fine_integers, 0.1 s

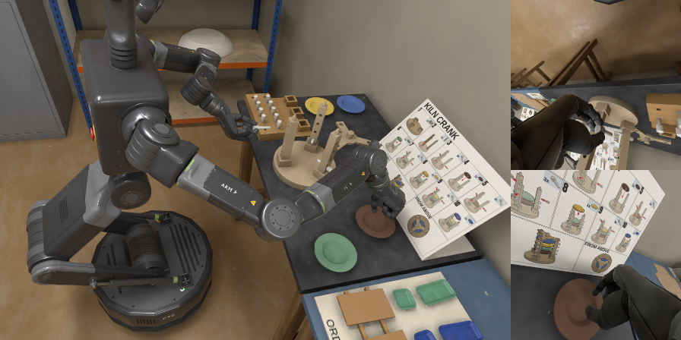R 645 -437 865, 0 0 -100, 77 -64 0, 10, tips 15 29 124, 15 64 126, 6 43 74, -10 40 66, -21 39 60. L 385 -46 938, 98 -9 -19, 20 61 76, 7, tips 15 -36 124, 24 -60 126, 6 -58 125, -10 -43 57, -22 -42 51. Base. Camera -35 -819 1669, 35 59 -73, 91 -40 11
64537,-43701,86486,28438,13269,26,959,1544,2910,12406,1526,6438,12563,606,4300,7370,-971,3987,6625,-2139,3905,5963,38466,-4623,93843,8492,15792,5763,744,1530,-3632,12418,2401,-5979,12556,568,-5774,12519,-989,-4252,5669,-2179,-4159,5145,0,0,0

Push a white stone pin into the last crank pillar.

64561,-43672,86461,28442,13280,27,934,1531,2915,12408,1511,6373,12558,593,4312,7393,-973,3991,6641,-2081,3917,5905,38385,-8928,90253,9452,13609,6027,0,1626,-4488,12221,2282,-5393,12445,563,-5476,12407,-997,-4270,5648,-2146,-4161,5142,-8,20,2
